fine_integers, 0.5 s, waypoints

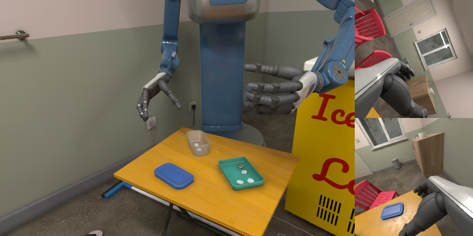R 516 -319 695, 65 35 -67, 39 -92 -9, 132, tips 21 -10 177, 30 143 178, 6 143 178, -18 144 173, -40 143 148. L 861 -14 914, -8 -98 17, -97 11 19, 114, tips 22 1 177, 30 -134 178, 6 -134 178, -18 -135 173, -39 -134 152. Camera 1567 -163 1105, -92 -8 -39, -6 100 -6
51646,-31864,69533,-26226,-4798,-11282,13229,2145,-1043,17676,2983,14285,17825,581,14347,17792,-1775,14432,17270,-3995,14270,14815,86067,-1358,91394,11081,-9887,10630,11440,2166,129,17698,2972,-13448,17827,577,-13433,17785,-1763,-13463,17255,-3894,-13367,15244

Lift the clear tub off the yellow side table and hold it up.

47852,-17512,61606,-28237,-3723,-10882,13223,2138,-1016,17682,2994,14372,17805,572,14350,17791,-1777,14414,17273,-3996,14273,14813,88567,-13350,95979,8674,-8827,10416,11469,2163,146,17659,2974,-13520,17828,572,-13387,17785,-1767,-13441,17257,-3922,-13617,15110
